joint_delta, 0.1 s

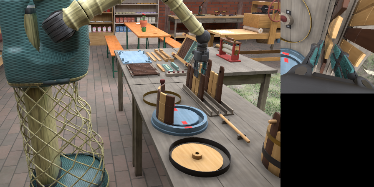R joints 121 -13 3 76 5 -45 -85, 881 -46 176, -1 -1 -100, 100 7 -1, 34. Torso joints 725. Base. Camera 329 -1619 666, 10 93 -36, 99 -11 1

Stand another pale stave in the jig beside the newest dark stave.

R502499500504500507501466 B500500500
